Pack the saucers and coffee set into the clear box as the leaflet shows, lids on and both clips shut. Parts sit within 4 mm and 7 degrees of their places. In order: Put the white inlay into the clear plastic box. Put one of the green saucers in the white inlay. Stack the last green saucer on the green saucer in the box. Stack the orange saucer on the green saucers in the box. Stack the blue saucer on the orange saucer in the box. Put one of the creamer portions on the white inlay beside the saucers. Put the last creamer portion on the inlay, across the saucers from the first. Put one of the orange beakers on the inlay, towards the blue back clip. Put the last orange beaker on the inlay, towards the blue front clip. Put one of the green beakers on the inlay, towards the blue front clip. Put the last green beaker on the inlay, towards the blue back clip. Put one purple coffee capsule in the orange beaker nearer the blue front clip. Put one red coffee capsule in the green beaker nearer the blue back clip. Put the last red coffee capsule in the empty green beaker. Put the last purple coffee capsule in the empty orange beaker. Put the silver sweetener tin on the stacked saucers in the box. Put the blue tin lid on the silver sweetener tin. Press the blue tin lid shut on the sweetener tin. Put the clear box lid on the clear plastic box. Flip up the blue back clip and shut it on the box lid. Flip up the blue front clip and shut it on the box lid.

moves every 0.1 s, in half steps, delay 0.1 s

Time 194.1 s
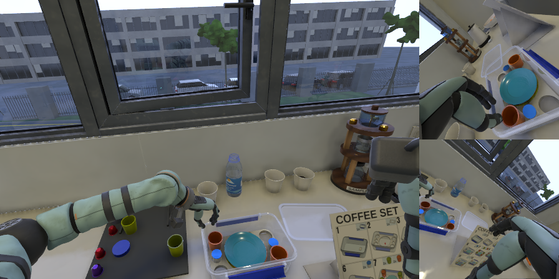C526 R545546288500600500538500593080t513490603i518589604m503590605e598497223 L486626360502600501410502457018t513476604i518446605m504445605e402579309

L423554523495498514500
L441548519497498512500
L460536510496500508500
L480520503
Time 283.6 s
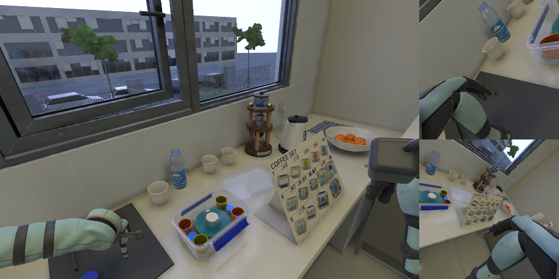C526 R545547288500600500538500593080t513490603i518589604m503590605e599497224 L423638351501600500536500407066t513500604i518421605m503422605e378565285

L412534458500464500500
L412534458500464500500
L418532462500464502500
L434524467498472502500
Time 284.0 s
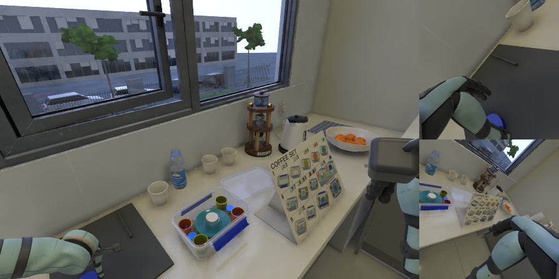C526 R545547288500600500538500593080t513490603i518589604m503590605e599497224 L405647342501600501560500420066t513500604i518421605m503422605e375559280

L453516476498480502500
L475506487
L492500494500496500500
hold
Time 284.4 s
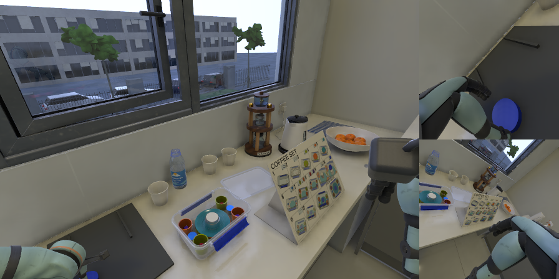C526 R545547288500600500538500593080t513490603i518589604m503590605e599497224 L398649338500600500568500426066t513500604i518421605m503422605e375557279

L502496498
hold
hold
L502496498
hold
L502496498
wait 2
L502514496t500502500i500498500m500498500
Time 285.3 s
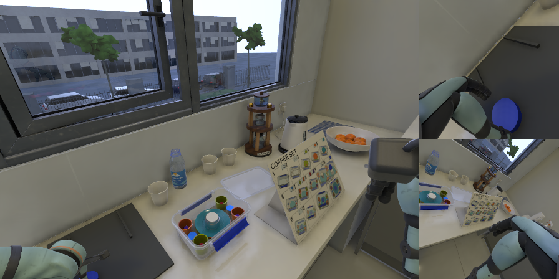C526 R545547288500600500538500593080t513490603i518589604m503590605e599497224 L399649339500600500568499426066t513500604i518421605m503422605e375558279

L504532494e500540500
L504534496502500502500e500542500
L502526498
L500512498
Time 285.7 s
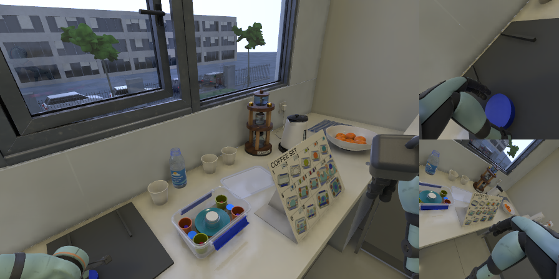C526 R545546288500600500538500593080t513490603i518589604m503590605e599497223 L399656338500600500568500426070t513502604i518419605m503420605e374565279

hold
hold
L502496498
Lt500496500i500503500m500503500
Lt500494500i500506500m500505500
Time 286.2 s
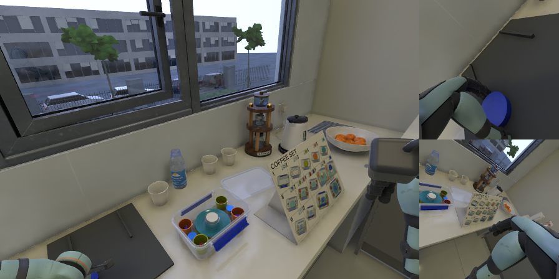C526 R545547288500600500538500593080t513490603i518589604m503590605e599497224 L399657338500600500568501426069t513502604i518420605m503420605e374567279

Lt500494500
Lt500494500i500505500m500505500
Lt500494500i500506500m500505500
Lt500494500i500506500m500505500
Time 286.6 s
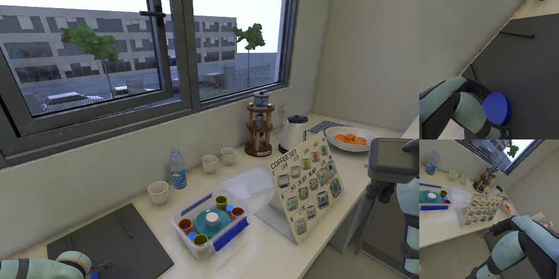C526 R545547288500600500538500593080t513490603i518589604m503590605e599497224 L399657338500600500568501426055t513495604i518427605m503427605e375567279

Lt500499500i500501500m500505500
Lm500505500
Lt500493500i499504500m500501500
Lt501481499i499511500m500503499
Lt502471495i499517498m500507498
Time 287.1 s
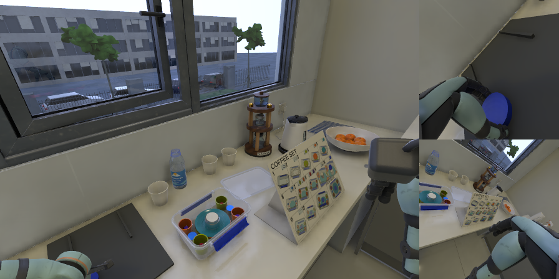C526 R545547288500600500538500593080t513490603i518589604m503590605e599497224 L399657338500600500568501426052t513493604i518428605m503429605e375567279

Lt502471495i500519498m500509498
L502492498t502471494i500520497m500510498
L506472500
L514450505498500498500t501472494m501510498
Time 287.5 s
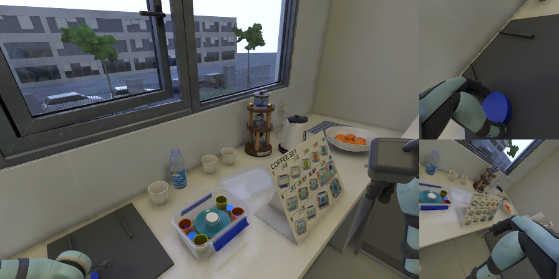C526 R545547288500600500538500593080t513490603i518589604m503590605e599497224 L400655338500600500568501426050t513491604i518429605m503429605e375564279

L541442516
L569444529500502500500
L584450536
L588454536
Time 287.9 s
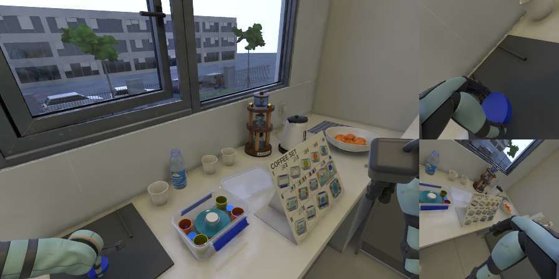C526 R545547288500600500538500593080t513490603i518589604m503590605e599497224 L412644345500600500567500426050t512492604i519429605m504429605e377566284

L588456536
L588458538500502500500
L590460538
L590462538
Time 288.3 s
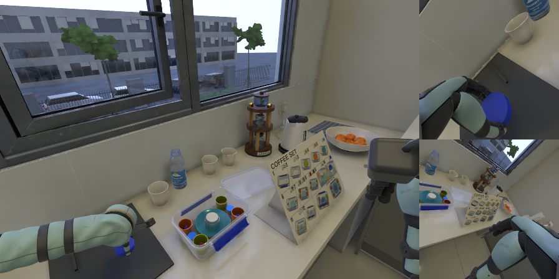C526 R545547288500600500538500593080t513490603i518589604m503590605e599497224 L431635354500600499567499425050t512492604i519429605m504429605e386577295

L592468538t504472494
L594474538502502500500
L594482540
L594488540
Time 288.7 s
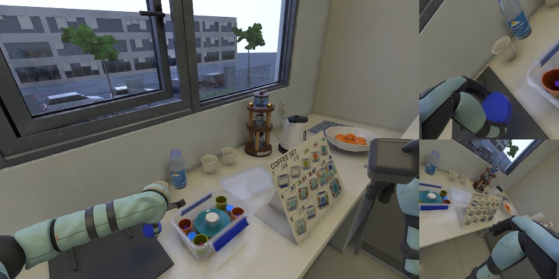C526 R545547288500600500538500593080t513490603i518589604m503590605e598497224 L451630365500600499566500425050t513492604i519429605m504430605e403585307

L596496538
L596502538
L594506540502502498500
L592508540
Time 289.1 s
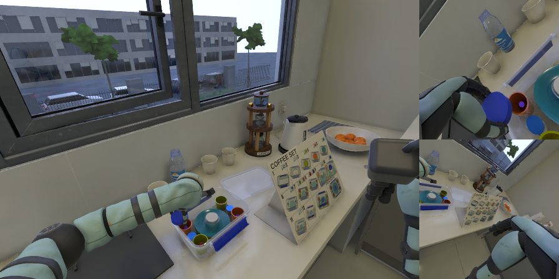C526 R545547288500600500538500593080t513490603i518589604m503590605e598497223 L472631375500600499566499425050t514492604i519429605m504430605e424589316

L592510540502502500500
L588510536
L571506529
L551504522
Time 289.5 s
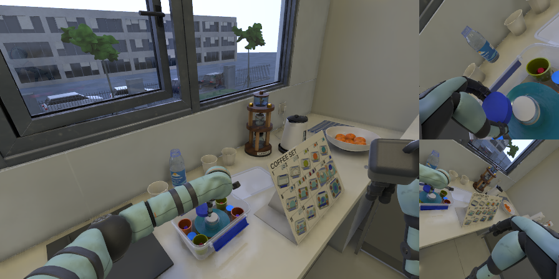C526 R545547288500600500538500593080t513490603i518589604m503590605e598497223 L490633384499600499565499424050t514492604i519429605m504430605e446587319

L525502511
L504500502
hold
hold
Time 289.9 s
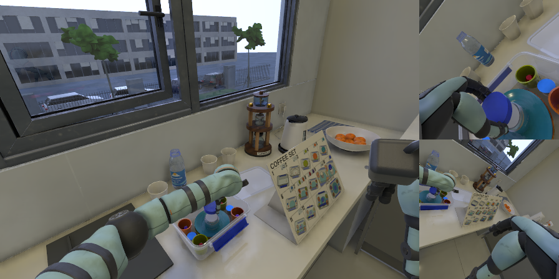C526 R545547287500600500538500593080t513490603i518589604m503590605e598497223 L494634386500600500565500424050t514492604i519429605m504430605e451587320

hold
hold
hold
L498498498
hold
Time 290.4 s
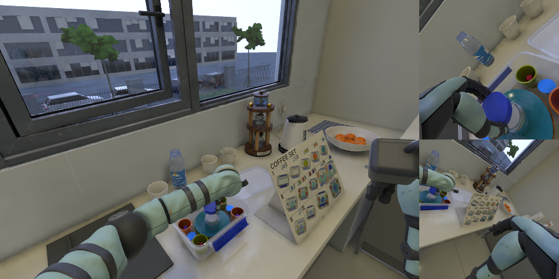C526 R545547288500600500538500593080t513490603i518589604m503590605e598497223 L494634386500600500565500424050t514492604i519429605m504430605e451587320

Lt501472494i498520497m500510499
L498496496
hold
L500504496502500500500
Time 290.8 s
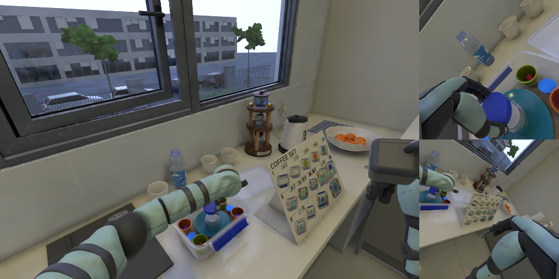C526 R545547288500600500538500593080t513490603i518589604m503590605e598497223 L493634386500600500565500424050t513492604i517429605m503430605e450587320

L500522496504500500500
L498532496504500500500
L498532498
L498530498
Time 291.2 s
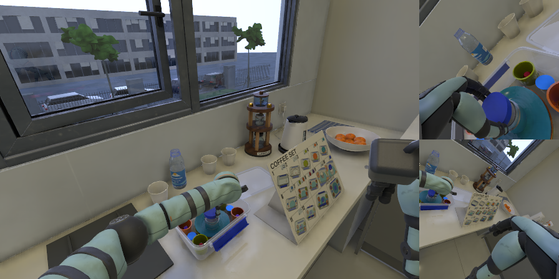C526 R545547288500600500538500593080t513490603i518589604m503590605e598497223 L493641386500600502565502424050t513492604i517429605m503430605e451590318

L500530498
L500520498
L500506496
hold
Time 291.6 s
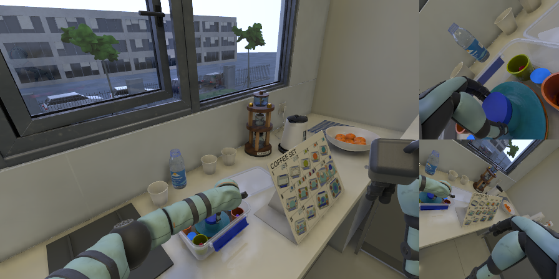C526 R545547288500600500538500593080t513490603i518589604m503590605e598497223 L494646385500600502565501424050t513492604i517429605m503430605e452591317

hold
hold
L498496498
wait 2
Lt500472494i500520497
hold
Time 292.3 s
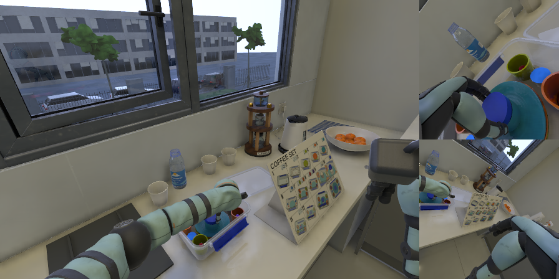C526 R545547288500600500538500593080t513490603i518589604m503590605e598497223 L493646386500600502565502424050t513492604i517429605m503430605e452591318

L498496498
hold
Lt502478497i499515499m500507499
Lt501493500i500505500m500503500
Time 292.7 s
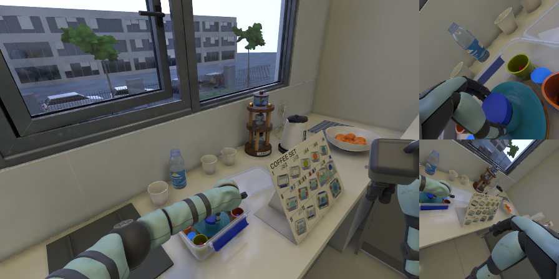C526 R545547288500600500538500593080t513490603i518589604m503590605e598497223 L493646386500600502565502424050t511492604i518429605m503429606e452591318

Lt500501500i500499500m500499500
Lt500501500i500499500m500499500
Lt500501500i500498500m500498500
Lt500501500i500498500m500498500
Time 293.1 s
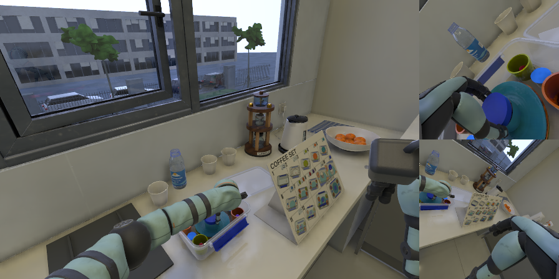C526 R545547288500600500538500593080t513490603i518589604m503590605e598497223 L493646386500600502565502424055t511495604i518427605m503428606e452591318

Lt500506500i500494500m500495500
Lt501507500i500493500m500493500
Lt501505500i499496500m500495500
Li499500500
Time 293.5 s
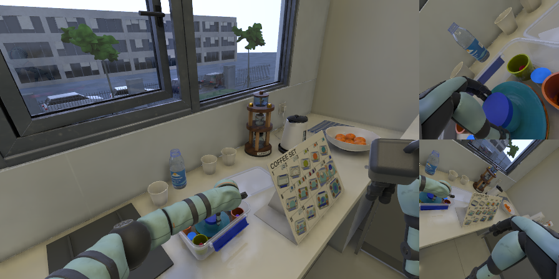C526 R545547288500600500538500593080t513490603i518589604m503590605e598497223 L493646386500600502565502424067t512500604i518420605m503421606e452591318

L498494496t501500500
L500484496
L500474498
L502470498
